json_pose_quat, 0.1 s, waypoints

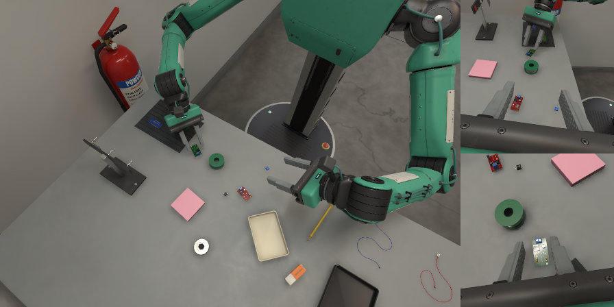R 626 -139 45, 25 57 -79, 91 -41 -1, 37. L 595 152 188, 1 -85 -52, -100 4 -9, 66. Camera 874 206 768, -36 -28 -89, -62 78 0
{"right": {"position": [0.626, -0.139, 0.045], "rotation": [0.181, -0.794, -0.513, -0.273], "gripper": 0.037}, "left": {"position": [0.595, 0.152, 0.188], "rotation": [0.325, 0.590, -0.642, 0.366], "gripper": 0.066}}

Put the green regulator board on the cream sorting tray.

{"right": {"position": [0.626, -0.141, 0.022], "rotation": [0.182, -0.797, -0.508, -0.272]}, "left": {"position": [0.595, 0.152, 0.187]}}
